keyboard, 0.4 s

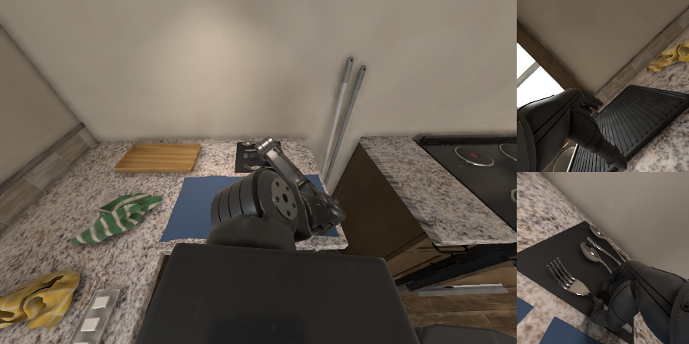R 22 570 601, 1 100 0, 3 0 100, 9, tips 14 24 90, 15 55 91, 5 36 62, -8 34 56, -18 32 50. L -384 490 -284, -52 85 4, 85 53 -6, 81, tips 13 10 103, 18 -89 104, 3 -90 105, -11 -90 102, -24 -88 86. Base. Head -86 46. Camera 1513, 0 72 70, 100 0 0

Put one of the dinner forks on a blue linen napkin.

R> d1 f14 w2 q1
